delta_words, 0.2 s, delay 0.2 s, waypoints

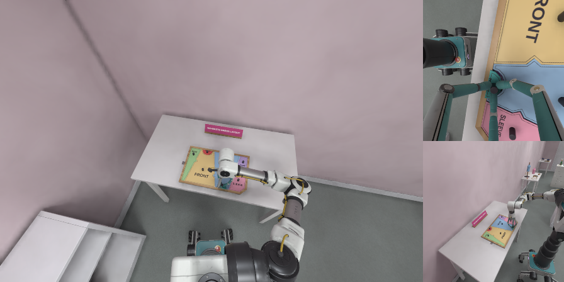R 63 1022 348, -3 99 -16, 50 16 85, 10, tips 0 -11 199, 10 6 199, -10 6 199. Base. Camera 1062, 0 83 56, 100 0 0

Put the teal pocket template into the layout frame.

R down 4 near 1 tipaway 0 close 10t500508497i487492495m512493495 B499500500
